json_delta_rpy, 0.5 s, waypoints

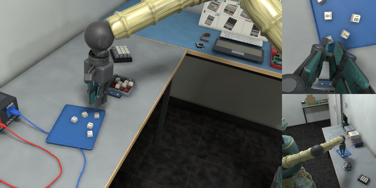R 781 -16 75, 0 1 -100, 100 -10 0, 14. Camera 339 600 670, 34 -73 -60, -87 -48 10

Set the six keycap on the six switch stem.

{"arm": {"position": {"x": 26.2, "y": -124.1, "z": 0.6}, "rotation": {"roll": -0.5, "pitch": 0.0, "yaw": -48.3}, "grip": 0.09}}
